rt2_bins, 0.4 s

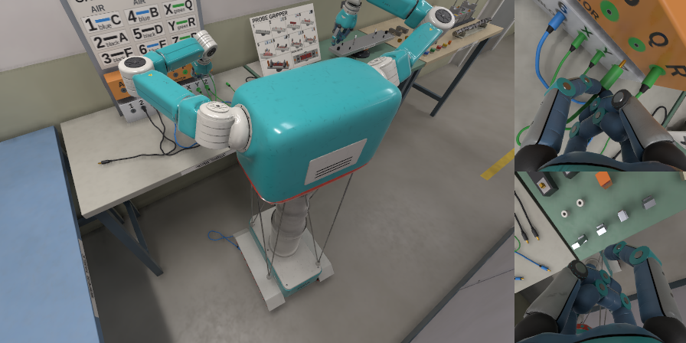R 401 -404 1118, 19 7 -98, -92 -33 -20, 0, tips 0 18 96, 15 0 123, 0 -16 67, -15 0 123. L 591 163 1003, 54 5 -84, 84 8 54, 0, tips 0 -18 96, 8 0 121, 0 16 68, -8 0 121. Base. Camera -424 404 1597, 55 -29 -78, -45 -89 1

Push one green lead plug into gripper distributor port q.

0 128 128 128 128 128 128 255 128 128 128 128 128 128 128 128 128 128 128 128 133 127 128 128 125 134 255 128 128 128 128 128 128 128 128 128 128 128 128 128 128 128
